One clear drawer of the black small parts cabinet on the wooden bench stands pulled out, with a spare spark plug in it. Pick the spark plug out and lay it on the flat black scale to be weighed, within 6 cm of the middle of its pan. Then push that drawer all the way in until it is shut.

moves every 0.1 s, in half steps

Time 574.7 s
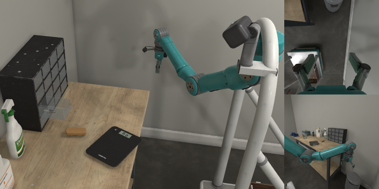C536 R538787723500600500514500599096

R502496499500500500460
R490498494501500502460
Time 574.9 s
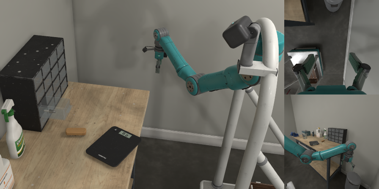C536 R538787723500600500514500599096

R472498486501500506460
R448498476502500512500
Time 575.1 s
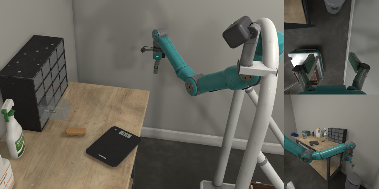C536 R533787721497600500514500599090

R427496467503500517460
R417490457503500517460
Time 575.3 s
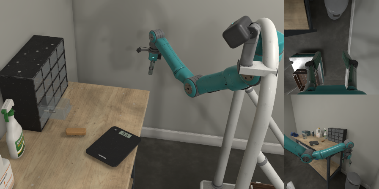C536 R527787718492600501514500599065

R415484446503500517466
R419478437502500515500
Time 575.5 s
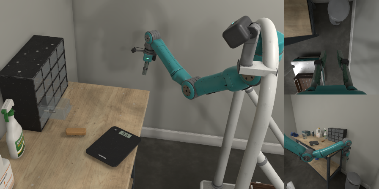C536 R515785711485599502515500599031

R425472432502500515500
R429466430502500512500
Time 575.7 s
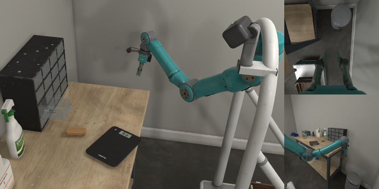C536 R506782703480598503515500599031

R432466428501500511500
R434466427501500511500
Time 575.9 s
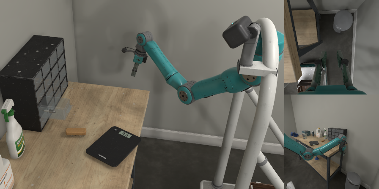C536 R500779697477597504515499599031

R438462425501500511500
R439460424500500509500
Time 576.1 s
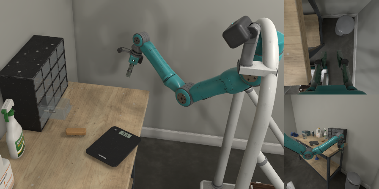C536 R493775689473596505515499599031

R441460423500498509500
R441460423500498509500
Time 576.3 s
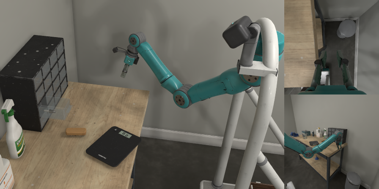C536 R485770678470595505514499599031

R443462422499500507500
R445460421499500507500
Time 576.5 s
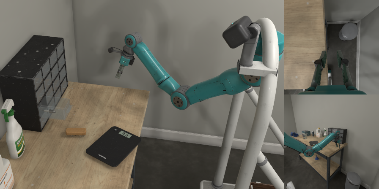C536 R480767672468595505515500599031

R446460420500500509500
R446460420
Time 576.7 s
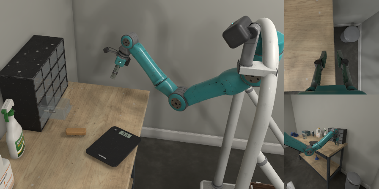C536 R472762661464593506515500599031

R448462419501500506500
R447462417501500506500
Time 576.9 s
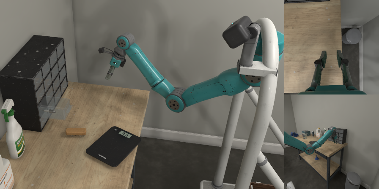C536 R466758651462592506515499599031

R450462418501500506500
R450462418498500505500
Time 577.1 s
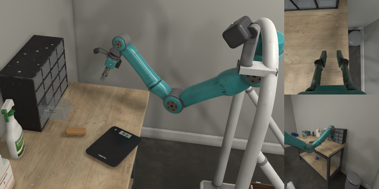C536 R460754642461592507515499599031

R451462415498498505500
R451464415500498504500
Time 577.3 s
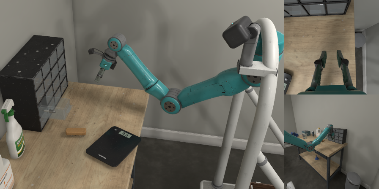C536 R454750633459591506514500599031

R452464417500500504500
R453464416500500504500
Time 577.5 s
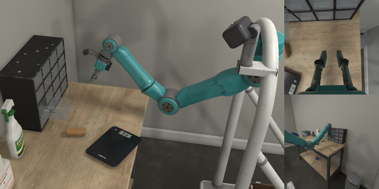C536 R448746624458590506515500599031

R452464414500500504500
R451466415500500504500
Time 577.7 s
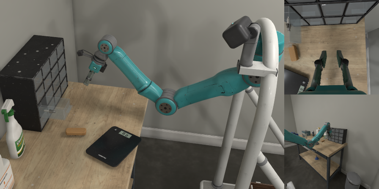C536 R443743614457590506515500599031

R451466415500500504500
R452468414500500504500
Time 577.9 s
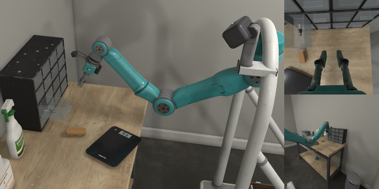C536 R438740607456589507515500599031

R451470413500500504500
R451474413502500503500
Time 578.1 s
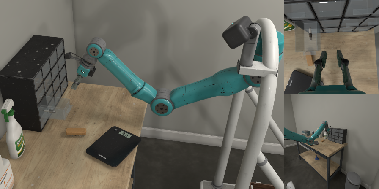C536 R431736595454589507515500599031

R451474413500500504500
R454480421500500504500
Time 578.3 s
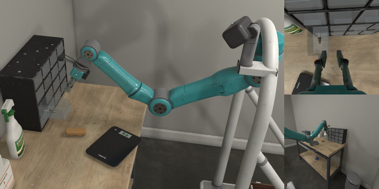C536 R425734585453588507515500599031

R459490431
R467502452500500504500
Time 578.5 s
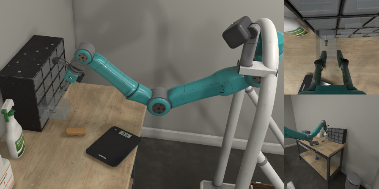C536 R421734578453588508515499599031

R474516478
R485516494
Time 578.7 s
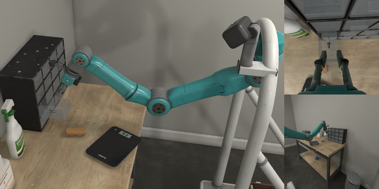C536 R418736576452587508515500599031

R497506499
hold
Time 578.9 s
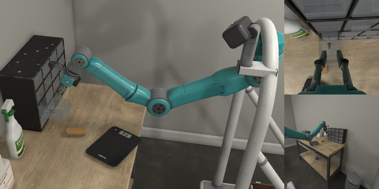C536 R418737576452587508515500599031

R503498501
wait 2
R503496501
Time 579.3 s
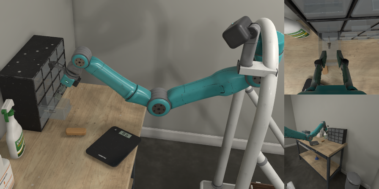C536 R418737576452587508515500599031

R504494503
hold
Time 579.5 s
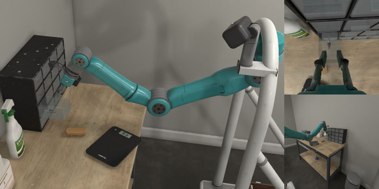C536 R418736576452587508515500599031

hold
R502498499
R495510496
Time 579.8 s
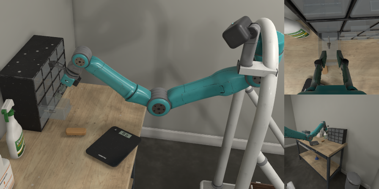C536 R418736576452587507515500599031

R487524493
R477538492
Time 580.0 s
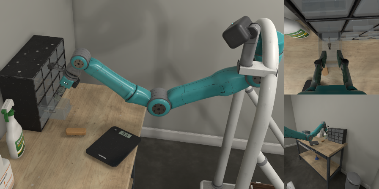C536 R417738576452587507515500599031

R471548493
R470554499
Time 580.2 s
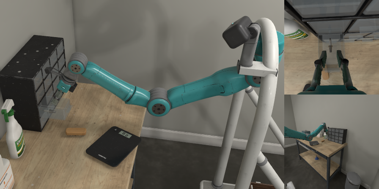C536 R413745575452587508515500599031

R471554502
R477544504
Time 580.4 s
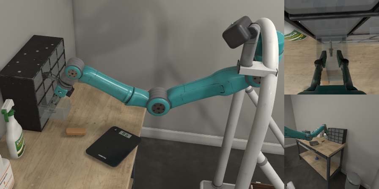C536 R409751575452587508515500599031

R484532504
R489522504
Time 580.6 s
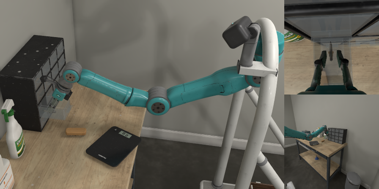C536 R407755575452588508515500599031

R490516503
R496508500
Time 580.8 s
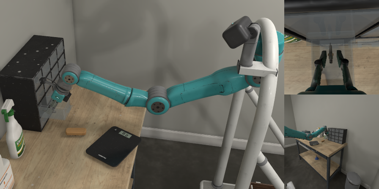C536 R406757576452587508515500599031

hold
hold
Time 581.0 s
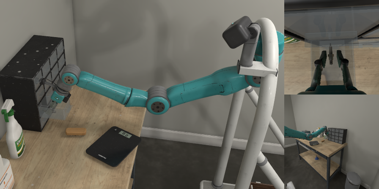C536 R405758575452587508515500599031

R503496501500498500469
hold
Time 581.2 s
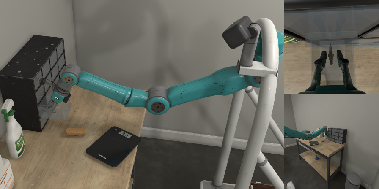C536 R405758576452587507514500599031

R503496501500500500500
hold
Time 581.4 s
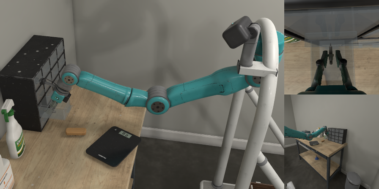C536 R405758576452587507514500599018

hold
hold
